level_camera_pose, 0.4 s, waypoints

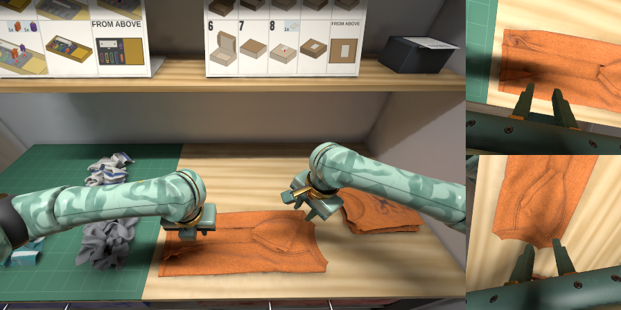R 195 483 292, -1 99 11, -56 -10 82, 30. L -93 486 238, 0 99 17, 100 0 0, 30. Base. Head 0 43. Camera 1408, 0 68 73, 100 0 0
R549621323499599511444490582030 L477622309500599517600500500030 B500500500 E500500

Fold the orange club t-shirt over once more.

R547629333499600505413497549030 L505628302500600506600500500030
